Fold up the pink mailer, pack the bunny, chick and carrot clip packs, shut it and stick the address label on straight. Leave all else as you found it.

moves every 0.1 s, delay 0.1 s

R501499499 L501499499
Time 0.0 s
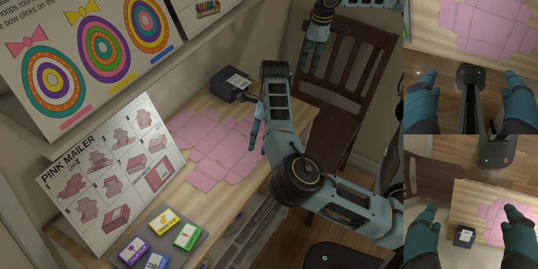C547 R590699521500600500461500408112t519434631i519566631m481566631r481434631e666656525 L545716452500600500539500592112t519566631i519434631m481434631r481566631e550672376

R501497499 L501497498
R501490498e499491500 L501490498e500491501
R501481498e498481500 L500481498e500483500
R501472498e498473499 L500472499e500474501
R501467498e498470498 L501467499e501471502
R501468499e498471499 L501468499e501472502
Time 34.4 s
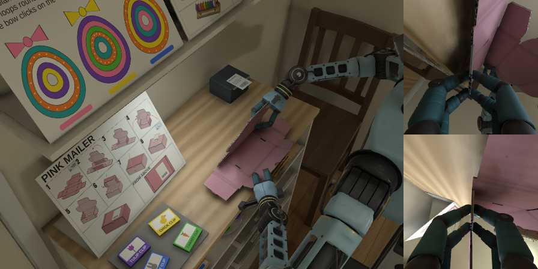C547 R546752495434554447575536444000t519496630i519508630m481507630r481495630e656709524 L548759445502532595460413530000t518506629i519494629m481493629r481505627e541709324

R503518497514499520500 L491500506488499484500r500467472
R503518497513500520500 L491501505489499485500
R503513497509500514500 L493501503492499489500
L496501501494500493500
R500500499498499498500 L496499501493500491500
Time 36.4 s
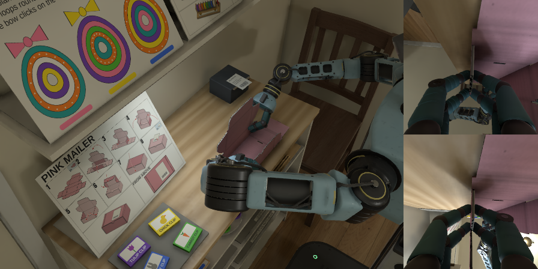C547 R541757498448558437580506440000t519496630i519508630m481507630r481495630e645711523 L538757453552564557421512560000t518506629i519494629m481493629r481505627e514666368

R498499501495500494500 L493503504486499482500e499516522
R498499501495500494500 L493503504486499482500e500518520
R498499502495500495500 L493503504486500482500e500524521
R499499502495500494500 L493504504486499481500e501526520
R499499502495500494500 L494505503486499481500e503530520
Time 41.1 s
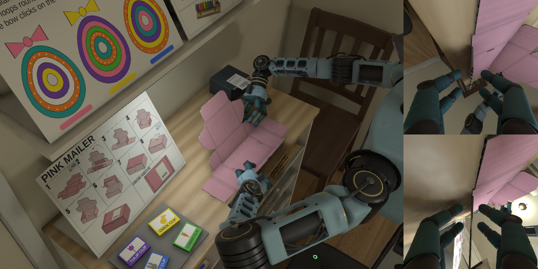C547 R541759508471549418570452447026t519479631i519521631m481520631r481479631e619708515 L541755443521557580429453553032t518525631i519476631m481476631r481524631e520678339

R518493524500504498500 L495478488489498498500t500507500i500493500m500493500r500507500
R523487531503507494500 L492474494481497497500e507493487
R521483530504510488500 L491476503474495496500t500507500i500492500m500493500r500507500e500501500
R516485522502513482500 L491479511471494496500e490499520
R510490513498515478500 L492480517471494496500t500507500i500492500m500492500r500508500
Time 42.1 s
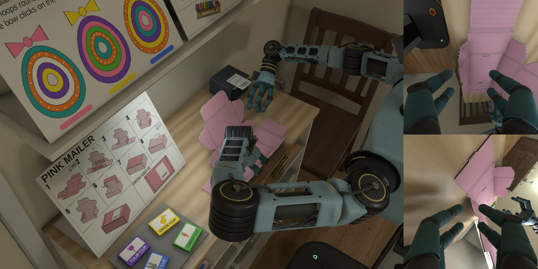C547 R550754521470557424528429436026t519479631i519521631m481520631r481479631e629704523 L535742449521591536421494561063t518539631i519461631m481461631r481539631e515665357

R502503498490517476500 L496506542479499513500
R501503498489517476500 L499517537482500513500
R501503497489516477500 L501528530486500512500
R501503496489516477500 L502537519490500509500
R501503495489516477500t500504500i500496499m500497500r500504500 L502542511494500507500
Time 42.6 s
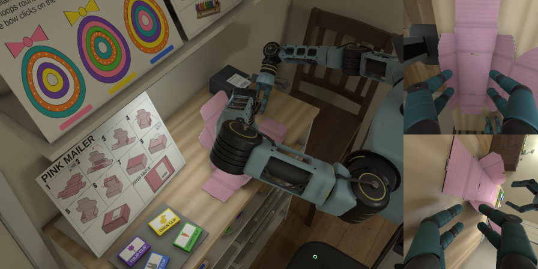C547 R550756520470555422486417446026t519479631i519521631m481520631r481479631e628704522 L534746464506600506420502560063t518540631i519460631m481461631r481539631e519661391

R500504494489517476500i500496499 L501545504497500504500
R499506493490516477500t500504500i500495500m500495500 L500542500
R495511489491514479500t500504500i500496500m500495500r500504500 L500532498
R493513487493511484500t500504500i500496500 L500520498501500501500
R495510488496507490500i500497500r500504500 L500512498
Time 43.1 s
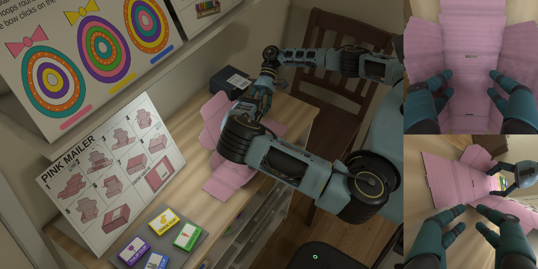C547 R550758519470553421448421467016t519484631i519516631m481516631r481483630e626705521 L534763468501600499420501560063t518540631i519460631m481461631r481539631e522670402

R498504493t500504499i500493498m500493498r500506499e493500495 L500509498
Rt500500501i500499500m500499500r500500501
Rt500504499i500493498m500493498r500506498
Rt500499501i500502501m500502501r500499501
Ri500502501
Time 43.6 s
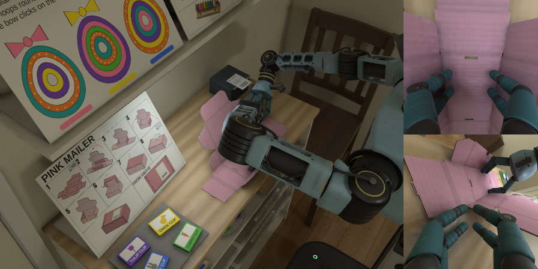C547 R548761516470552420439425474007t519488631i519511630m481510630r481488630e624705519 L534765468500600500420500560063t518540631i519461631m481461631r481539631e522670403

Rr500498501
Rt500499500
Li500500501
Lr500501501
R500500497500501500500 Lm500499501
R500500494500502500500
R496500488500503500500
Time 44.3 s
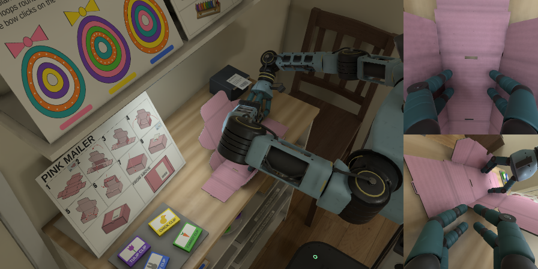C547 R548761516470553420439425474009t519487631i519512631m481512631r481487631e624705519 L534765468500600500420500560063t518540631i519461631m481461631r481539631e522670403

R491499483
R490499479501501502500 Lt501500500
R492499478504500504500 Li500499500
R500500479507500508500
R508499481511499511500
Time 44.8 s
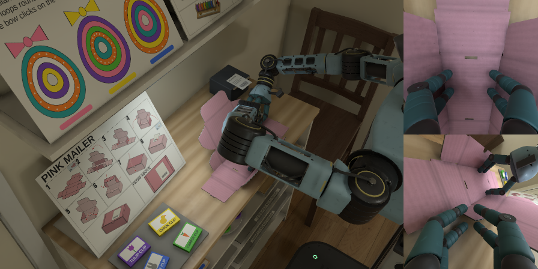C547 R545761509467553422440425474009t519487631i519513631m481513631r481487631e628706521 L534765468500600500420500560063t519539631i519460631m481461631r481539631e522670403

R514500482513499513500
R517499483514499514500 Lr500502500
R518500483514499515500 Lt500501500
R517499483514499515500
R510500482512499510500 Lt499500501
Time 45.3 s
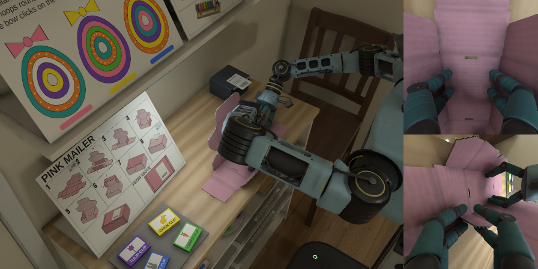C547 R550761502457560433454421459009t519487631i519513631m481513631r481487631e645705526 L534765468500600500420500560063t519540631i519460631m481461631r481539631e522670403

R500499482509499504500 Lr500502501
R490500483507499499500m500502501
R485500483506500496500
R483500483506500495500
R483500483506500495500m500503501 Lt499500500m500498501r500502500
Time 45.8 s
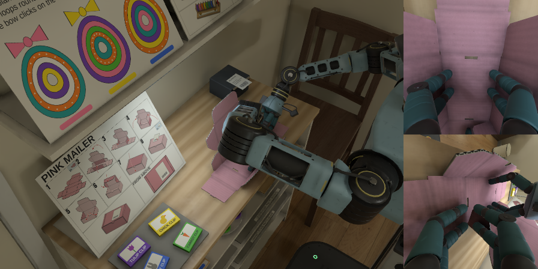C547 R550761495454566441460425448009t519487631i519513631m481511631r481487631e649704527 L534765468500600500420499559063t519540632i519460631m481461631r481539631e522670403

R487500487505500496500m500504501
Rm500504501
R504499506500500500500m500504501
R514498520497500503500 Lm500498500
R524498527497499507500 Lr500503500
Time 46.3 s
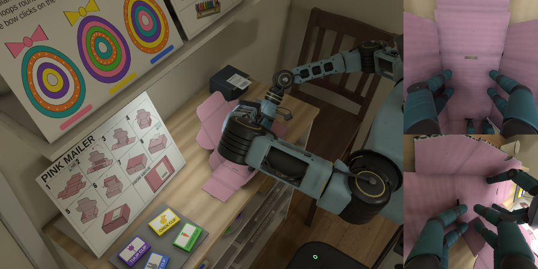C547 R546761491457572445456430444009t519487631i519513631m481514631r481487631e643703526 L534765468500600500420500559063t518539631i519460631m481460631r481539631e522670403

R530499526499499511500 Li500500501
R532499518502499515500m500499500
R531499510505499518500m500498500 Lt500501500
R530500503507498519500
R530500500507498519500
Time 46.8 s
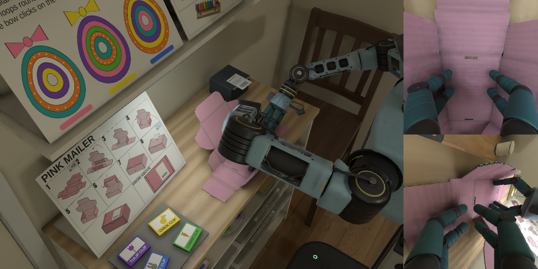C547 R556761500448565444466424444009t519487631i519513631m481515632r481487631e659702527 L534765468500600500420500559063t518540631i519460631m481460631r481539631e522670403

R531500496507499518500
R534500492506499517500 Lt500500499
R536500485505499512500
R537500479
R524500476 Li500499500
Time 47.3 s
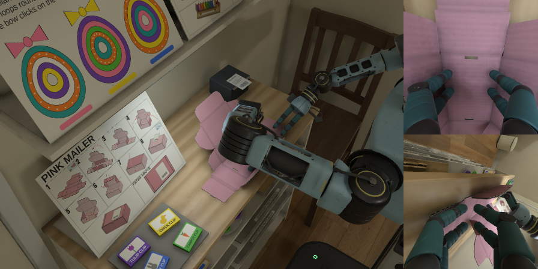C547 R571760499432554450489425435009t519487631i519513631m481513632r481487631e677697525 L534765468500600500420500560063t518540631i519460631m481460631r481540631e522670403

R508500478 Lt500500501i500499500
R492500479 Li500499500
R483500478
R479500485496500495500
R476500495493500489500 Lm500499501
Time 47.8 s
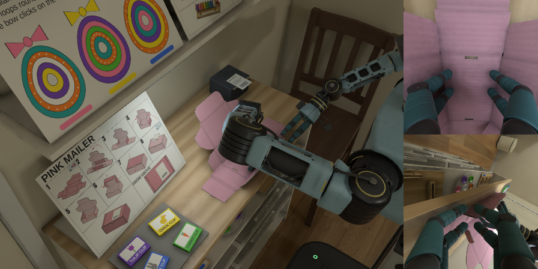C547 R574760489431553450491425434009t519487631i519513631m481513632r481487631e679696524 L534765468500600500420500560063t518540631i519460631m481460631r481540631e522670403

R475501506490500483500
R475501511489501480500
R476501514488501479500 Li500500501
R476501514488501480500 Li500500501
R478501507493501483500 Li500500501
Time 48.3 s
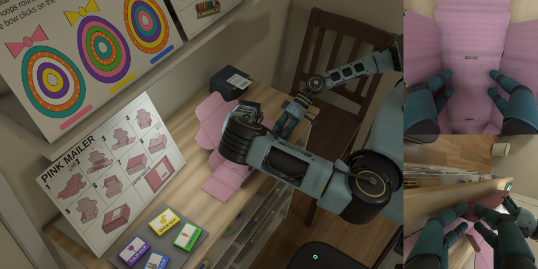C547 R565761490443559442474421445010t519487631i519513631m481513632r481487631e667701526 L534765468500600500420500560063t518540631i519460631m481460631r481540631e522670403

R481500496499501488500 Lt500499500i500500499
R485500486504501492500 Lr500502501
R487500481506501495500i500502501
R488500480506500495500i500503501
R488500480506500496500
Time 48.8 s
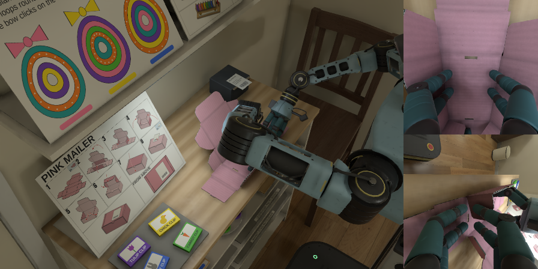C547 R558761489454566441459425448007t519487631i519510630m481513632r481487631e656702527 L534765468500600500420500560063t519540631i519461631m481460631r481540631e522670403

R490500484505500496500i500505502
Rt500498500i500507502m500502500r500498500 Lm500500501
R506499505500500500500t500496500i500509501m500504499r500496500 Lm500500501
R519498521497501503500t500498500i500507501m500502500r500498500 Lm500501500r500502500
R528495534495505505500t500494500i500511500m500506500r500493500 Li500500501
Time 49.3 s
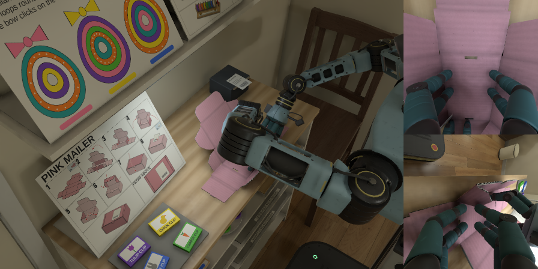C547 R554761484457572445456430444015t519485631i519516632m481515631r481486631e651702527 L534765468500600501420500560063t519539631i519461630m481460631r481540631e522670403

R529492541495512505500t500498500i500506500m500502500r500497500
R526489542496518504500t500492500i500506499m500508500r500492500
R521487541497523503500t500497500i500498499m500503500r500497500
R519485539497525503500t500491500i500504500m500509500r500491500
R518485539497526503500i500504500
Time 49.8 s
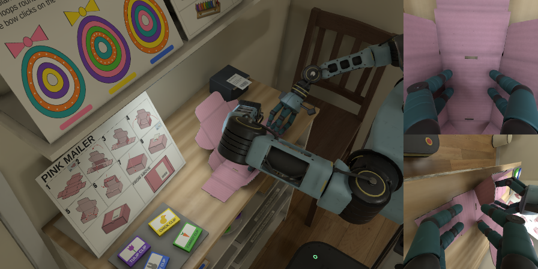C547 R565758500443565450451424456031t519478631i519525631m481522631r481478631e668696528 L534765468500600500420500560063t519540631i519461631m481460631r481540631e522670403

R516495536498524503500
R515509531498520502500
R510514522499513501500
R506511512500507501500
Lr500501501
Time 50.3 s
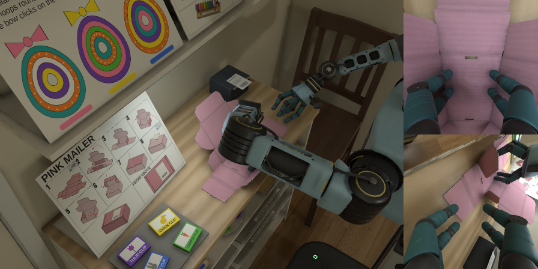C547 R572757515428562469443421476041t519471631i519529631m481528631r481472631e680690525 L534765468500600500420500560063t519540631i519461631m481460631r481540631e522670403

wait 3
Li500499501
R499500499
R498500499 Lm500501501
Li500499500r500501500
hold
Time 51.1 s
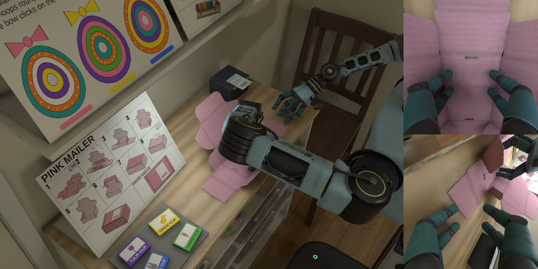C547 R572758516427561471443421477041t519471631i519529631m481528631r481472631e680690525 L534765468500600500420500560063t519539631i519461631m481460631r481540631e522670403

hold
R498502498 Lt500501500
R496504498
R495507497500499500500 Lm500502500r500500501
R495507498
R496505497
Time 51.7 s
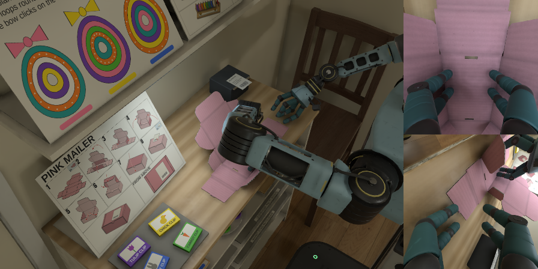C547 R571759516427561470443421477041t519471631i519529631m481528631r481472631e679691525 L534765468500600500420500560063t519539631i519461631m481460631r481540631e522670403

R496503496 Li500498500
Lt500500501
hold
hold
Lr500499500
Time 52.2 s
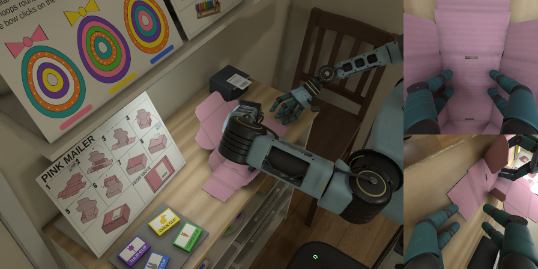C547 R570761516427562470443421476041t518471631i519529631m481528631r481472631e678692526 L534765468499600500420499560063t519540631i519461631m481460631r481540631e522670403

Li500498501
hold
Lm500502501
Lt500501500
hold
Lt500501499i500498500
R497499496
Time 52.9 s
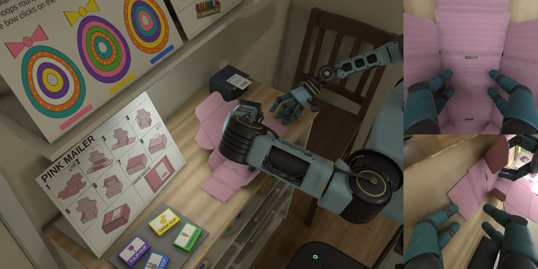C547 R570761516427562470443422476041t518472631i519529631m481528631r481472631e678692526 L534765468500600500420500560063t519540631i519461631m481460631r481540631e522670403

R496496494
R495492494
R495488494 Lt500499500
R495484493t501504500
R494480491t501506500
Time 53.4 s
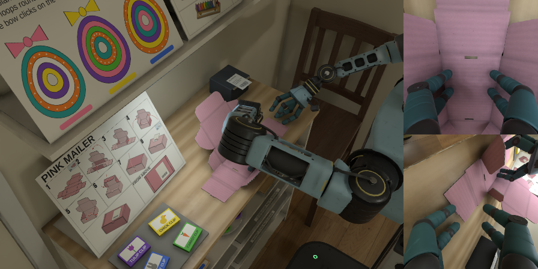C547 R570759515427562470443422476046t518466632i519529631m481528631r481472631e678691526 L534765468500600500420500560064t519540631i519460631m481460631r481540631e522670403

R492478488t501508500
R490478486t501509499 Lm500503500
R489478484t501510499
R487480483t501509499 Lr500499501
R487482483
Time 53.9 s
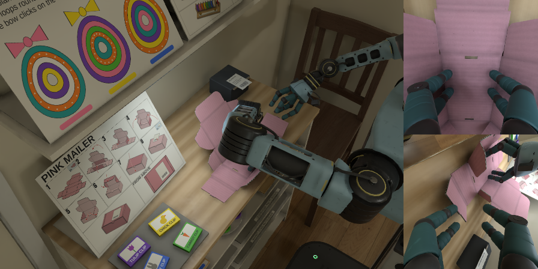C547 R568750512428562470443422475041t518472631i519529631m481528631r481472631e679688526 L534765468500600500420500560063t519540631i519461631m481460631r481540631e522671403

R487485484t500499500 Lt500500501
R487490482t500496500
R485496481
R485500480t500497500
R485504480e482506504 Lr500498500
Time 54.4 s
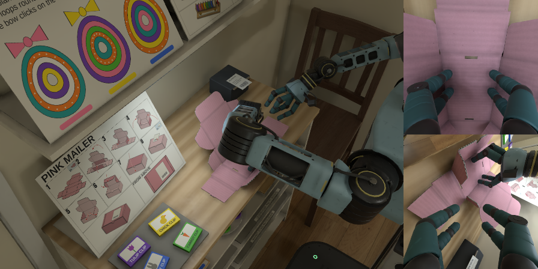C547 R562744505427562470443421476040t519473631i519529631m481528631r481472631e675689527 L534765468500600500420500560063t519540631i519460631m481460631r481540631e522670403

R491508488500499500500t500498500i500501500m500501500r500499500e488504503
R502512503500496500500e498500501
R512516515500490499500e502501499
R514518519501483498500r500499500e500504499
R510518515501477498500e491510500
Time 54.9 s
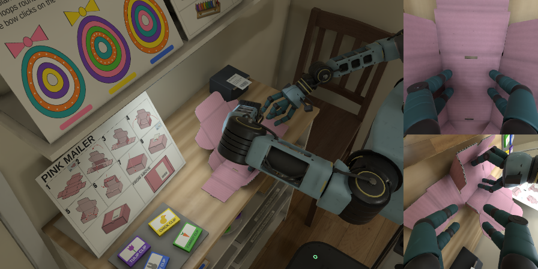C547 R560748502429562467444421474043t519471631i519529631m481529631r481471631e672691528 L534765468499600500420500560063t519539631i519460631m481460631r481540631e522670403

R505517509501474499500e482517500 Lt500500499m500504500
R501517503501473499500e475518501
R498518499501473499500
R495516495501478499500t500499500i500502500m500502500r500498500
R492513491501486499500 Lt500500501m500504501
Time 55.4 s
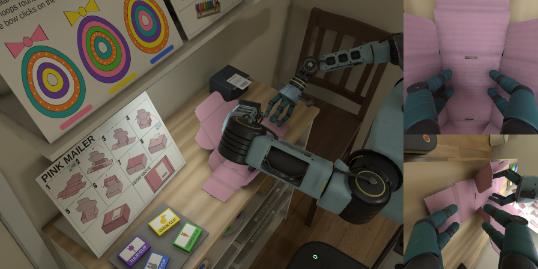C547 R563756506446564445455423455043t519470631i519530631m481529631r481471631e665697528 L534765468500600500420500560063t519539630i519460631m481460631r481540631e522670403

R491508489t500497500i500503500m500503500r500497500
R491504487 Lr500498501
R493501490
R495500493r500498500
Rt500499501
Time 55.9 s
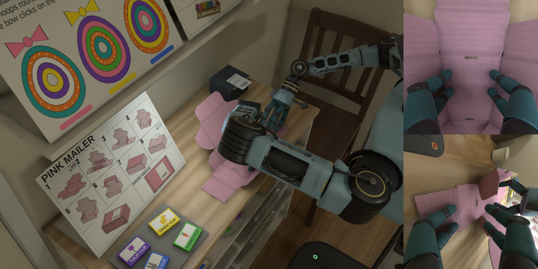C547 R560759502454564439461424449048t519468631i519532631m481532631r481469631e658700528 L534765468500600500420500560063t519540631i519460631m481460631r481540631e522670403

Rr500498500
Rt499499501
hold
hold
R506488506500504501500t500506499i500491499m500491499r500508499
R512476514499510501500t500519495i500472492m500472492r500527493
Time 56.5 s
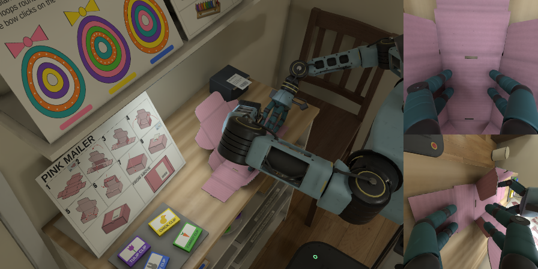C547 R560759501454565439461424449048t518468631i519532631m481532631r481468631e658700528 L534765468500600500420500560063t519540631i519460631m481460631r481540631e522670403

R518475520499517501500t500529489i500458481m500458481r500542482 Li500499500
R520483522499523501500t500496501i500506501m500506501r500495501 Lr500498500
R517494519499522501500
R510498512499515501500 Lm500505500
hold
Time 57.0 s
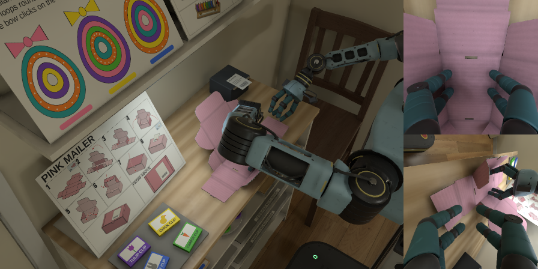C547 R567752510438563453450423461030t518475630i519521630m481522630r481478629e671693528 L534765468500600500420500560064t519540631i519460631m481460631r481540631e522670403

Rr500496501
hold
L500500499500500500500t500500499
hold
Lr500497500
Lt500500501i500501500m500503500
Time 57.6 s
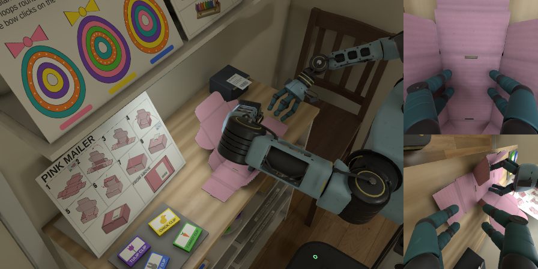C547 R567752511437563455449422463040t518472631i519528631m481528631r481472631e673692527 L534765468500600500420500560064t519540631i519460631m481462631r481539631e522670403

Lt500500501m500502500
Lm500501500r500499500
R504499502500505500500 L499503497r500501500
R510499507500512501500 L499507496m500499500r500502500
R514507512500517501500 L499508495
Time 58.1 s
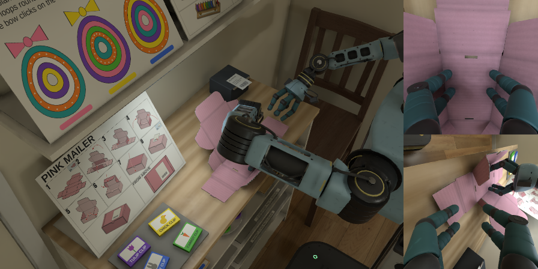C547 R567752511436563455448422464040t518472631i519528631m481528631r481472631e674691527 L534765468500600500420500560063t519540631i519460631m481463631r481538631e522670403

R515518515500518501500 Lm500499500
R511521512499514501500 Lm500498500r500502500
R506514507 L498508496t500499500m500497500r500502500
Lm500496501
Li500499501m500496501
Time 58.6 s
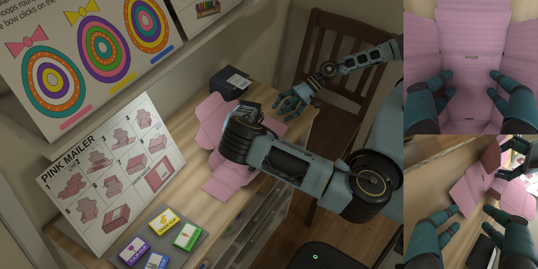C547 R572757517427561469443421476040t518472631i519528631m481528631r481472631e680689525 L534765468500600500420499560063t518540631i519461631m481464631r481539631e522670402

Lm500495501r500503500
hold
Lm500494500
Lm500494501
R499499498
Lm500494501r500502501
hold
Lt501499501m500493501r500501501
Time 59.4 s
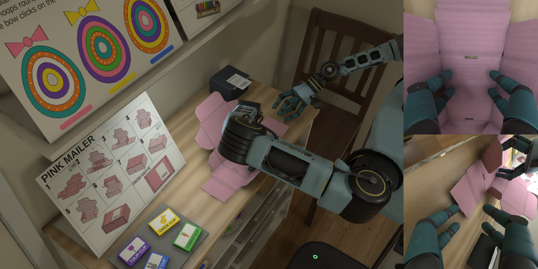C547 R572757517427561470443421477040t518472631i519528631m481528631r481472631e680689525 L534765468500600500420500559063t518540631i519460631m481462631r481540631e522670402

hold
Lt501499500m500493500r500501500
Lm500493500
R498500498
R498502497 Lm500493500r500501500
R497504497
R497506496
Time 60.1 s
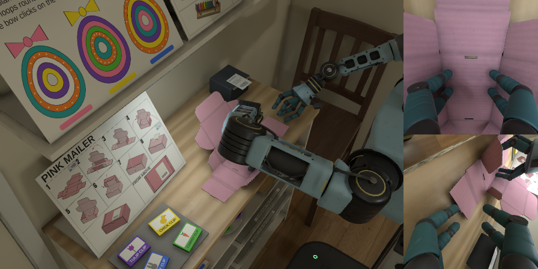C547 R572758516427561470443421477040t518472631i519528631m481528631r481472631e680689525 L534765468500600500420500560063t519540631i519460631m481458631r481540631e522670402

R496506496 Lm500497500
R496505495 Lm500499500
R496502495 Lr500499500
R497501496 Lm500501500
Lt500499500
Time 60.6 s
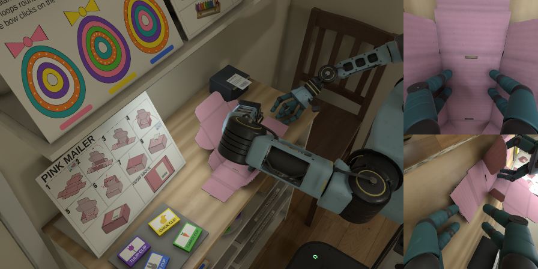C547 R571760515427561470443421476041t518472631i519528631m481528631r481472631e678691526 L534765468500600500420500560063t519540631i519460631m481457631r481540631e522670402

Lm500502500
Rt501500500 Lm500503500
hold
Lm500504500
Lm500504500
Lt499499501m500505500r500498501
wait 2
R498499498 Lm500504500
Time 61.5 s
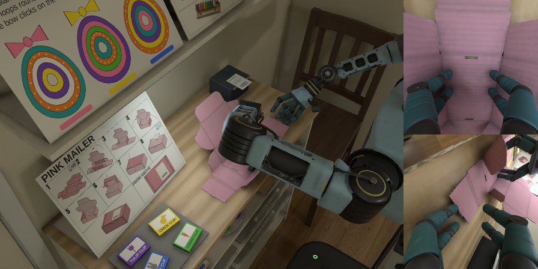C547 R571760515427561470443421476041t519471631i519528631m481528631r481472631e678691526 L534765467500600500420499559063t518540631i519461631m481460631r481540631e522670402

R498499497 Lr500498500
R497496496 Lt500499500
R497493496t500501500 Lr500497500
R496489495
R496486494
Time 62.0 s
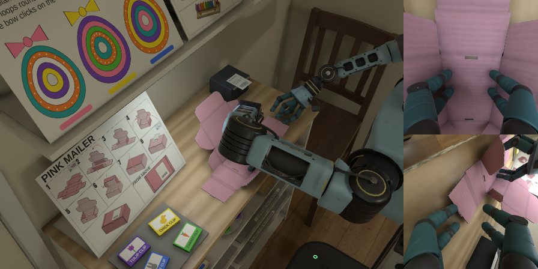C547 R570759515427562470443421476042t519470631i519528631m481528631r481472631e678691526 L534765467499600500420499559063t518540631i519460631m481460631r481540631e522670402

R495485493t500502500 Lm500504501
R494485492
R493486490
R492487489t500502500
R493491490 Lr500497500
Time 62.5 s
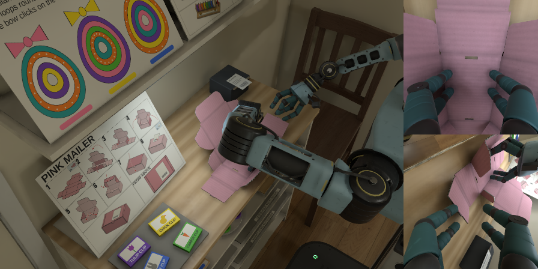C547 R569753513427562470443421476041t518471631i519528631m481528631r481472631e679689526 L534765467500600500420500559063t518540631i519461631m481460631r481540631e522670402

R494495493t501502500
hold
Lt501498500r500497500
Rt500499501 Lr500497500
Li500499500
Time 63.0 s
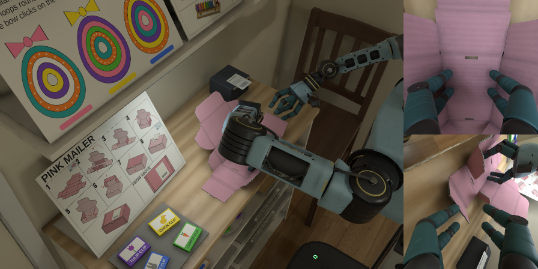C547 R568751511427562470443421476039t519474631i519528631m481528631r481472631e678688526 L534765467500600500420500560063t519540631i519461631m481461631r481540631e522670402

R497499496t500498501 Lm500503500
R494495492
R490492488
R487491485501501499500t501498501 Lt500498500
R486493483501501498500t501497501 Li500499501
R486497482502500497500
